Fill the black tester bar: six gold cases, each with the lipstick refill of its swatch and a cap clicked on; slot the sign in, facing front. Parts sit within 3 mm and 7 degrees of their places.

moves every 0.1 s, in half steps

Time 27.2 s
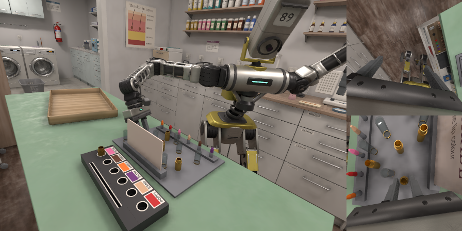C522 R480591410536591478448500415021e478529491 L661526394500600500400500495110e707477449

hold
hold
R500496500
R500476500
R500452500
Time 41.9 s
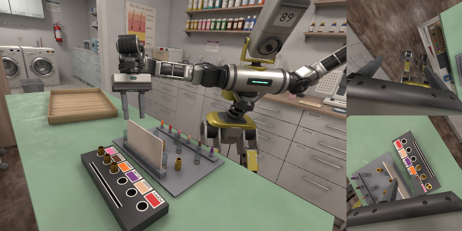C522 R477553373515592464409499459036e472526461 L661526394500600500400500495110e707477449

R572506583506510501500
R570522580506510501500
R565542575504508500500
R556566562505506498500
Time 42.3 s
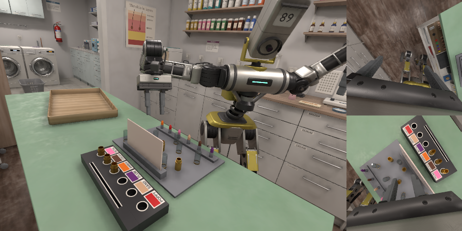C522 R491557390511593466406499466036e474526478 L661526394500600500400500495110e707477449

R542588546505504498500
R526594529503504499500e512496533
R514584516e507502521
R505564507e504496506
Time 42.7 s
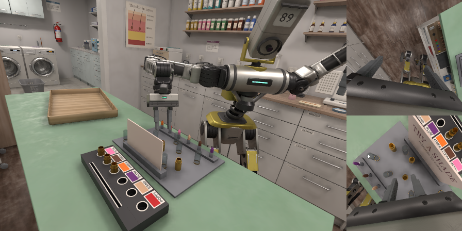C522 R498576397510594467405500469036e476525486 L661526394500600500400500495110e707477449

R501540503e501496503
R500522500
R500512500
hold
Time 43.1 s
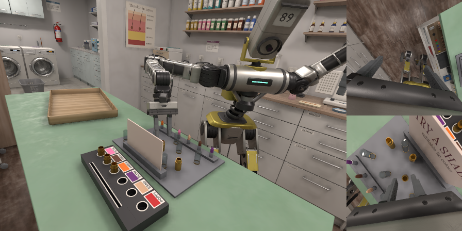C522 R498582398511594467405500469036e476524486 L661526394500600500400500495110e707477449

R500502500
hold
hold
R500522500
R500542500
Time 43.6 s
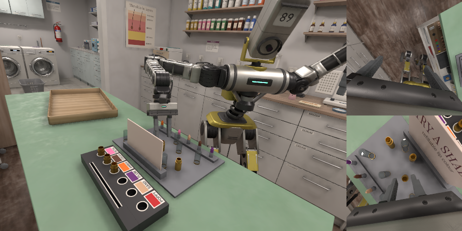C522 R498584398511594467405500469036e476524486 L661526394500600500400500495110e707477449

R500544500
R500534500
R500522500
R500510500
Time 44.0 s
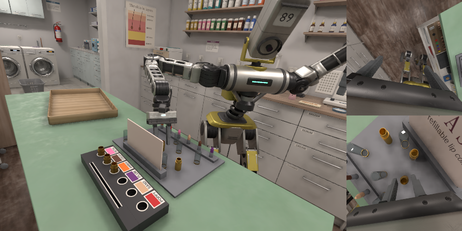C522 R498591398511594467405500469036e476524484 L661526394500600500400500495110e707477449

hold
hold
R500500500500500500464
hold
